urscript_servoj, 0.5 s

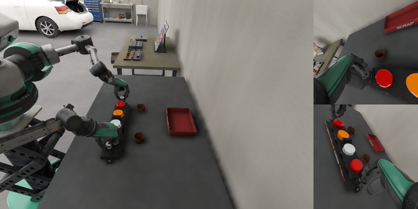R joints 120 63 -110 113 89 -48 13, 531 -174 83, 1 0 -100, 79 61 1, 27, tips 15 25 125, 24 63 125, 6 71 126, -9 41 66, -21 39 59. L joints 113 45 -101 114 61 -94 104, 530 170 83, 0 0 -100, -80 -60 0, 19, tips 15 -29 124, 23 -64 124, 6 -63 125, -10 -40 65, -21 -39 59. Torso joints 199. Base. Camera 690 -605 596, 5 81 -58, 100 -2 5
servoj([2.0985, 1.1051, -1.9265, 1.9647, 1.5547, -0.8291, 0.2242]) # right
rq_move(183) # right
set_thumb([0.015, 0.025, 0.125]) # right
set_index([0.024, 0.063, 0.125]) # right
set_middle([0.006, 0.071, 0.126]) # right
set_ring([-0.009, 0.041, 0.066]) # right
set_little([-0.021, 0.039, 0.059]) # right
servoj([1.9663, 0.7934, -1.7620, 1.9860, 1.0672, -1.6451, 1.8218]) # left
rq_move(203) # left
set_thumb([0.015, -0.029, 0.124]) # left
set_index([0.023, -0.064, 0.124]) # left
set_middle([0.006, -0.063, 0.125]) # left
set_ring([-0.010, -0.040, 0.065]) # left
set_little([-0.021, -0.039, 0.059]) # left
set_torso([0.199])
set_base([0.000, 0.000, 0.0000])

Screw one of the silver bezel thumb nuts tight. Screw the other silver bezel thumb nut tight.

servoj([2.1879, 0.9672, -2.0028, 2.0858, 1.1107, -1.1652, 1.3208]) # right
rq_move(252) # right
set_thumb([0.018, 0.054, 0.114]) # right
set_index([0.022, 0.050, 0.120]) # right
set_middle([0.005, 0.057, 0.120]) # right
set_ring([-0.010, 0.041, 0.062]) # right
set_little([-0.020, 0.039, 0.056]) # right
servoj([1.9714, 1.0399, -1.7608, 2.0742, 1.1168, -1.1614, 1.0623]) # left
rq_move(254) # left
set_thumb([0.017, -0.055, 0.114]) # left
set_index([0.021, -0.052, 0.121]) # left
set_middle([0.005, -0.051, 0.119]) # left
set_ring([-0.010, -0.040, 0.059]) # left
set_little([-0.020, -0.040, 0.055]) # left
set_torso([0.198])
set_base([0.000, 0.000, 0.0001])
